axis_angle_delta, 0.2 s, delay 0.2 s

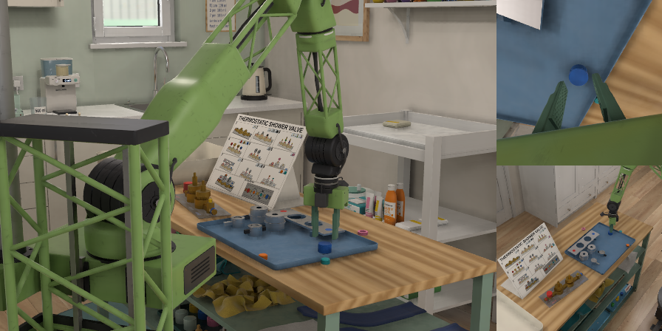R 688 -229 46, 0 0 -100, -9 -100 0, 44. Base. Camera -1147 -697 628, 92 34 -20, 35 -94 0

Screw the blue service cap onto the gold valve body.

position: 0.1 0.1 -0.6; rotation: -0.69 -0.23 -0.68 0.1
base: 0.0 0.0 0.0
